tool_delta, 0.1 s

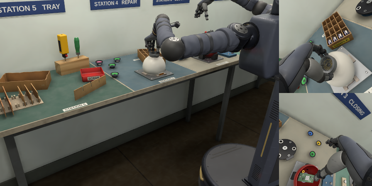R 419 244 1642, 0 100 0, -41 0 91, 96, tips 15 -12 123, 21 106 124, 4 106 125, -13 107 122, -28 104 102. L 88 397 1315, 0 100 0, 40 0 -92, 53, tips 14 -12 124, 24 -80 125, 7 -80 125, -9 -40 59, -21 -39 54. Base. Camera 522, 0 45 90, 100 -1 0

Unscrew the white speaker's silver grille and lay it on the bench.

R500500500500500500500 L501500500500500451486t502482498i499510499m500510498r500499499l500499499 B500500500
